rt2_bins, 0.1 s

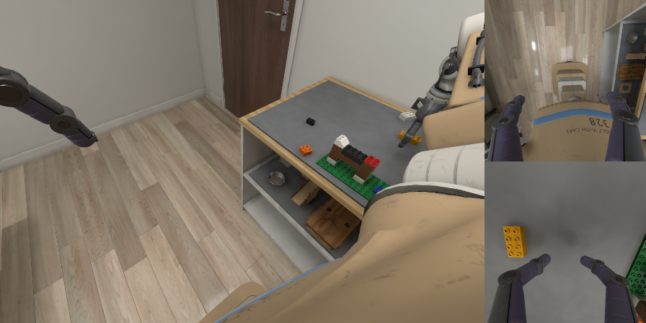R 146 -780 71, 0 0 -100, -14 99 0, 47, tips 0 -32 146, 0 32 146. L 279 53 399, 0 0 -100, 0 -100 0, 126, tips 0 75 146, 0 -74 147. Base. Head -38 48. Camera 87 -50 511, 53 -41 -74, -62 -79 0

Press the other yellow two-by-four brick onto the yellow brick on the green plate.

0 128 128 128 128 128 128 159 128 128 128 128 128 128 128 128 128 128 128 128 0 128 128 128 128 128 128 128 115 128 128 128
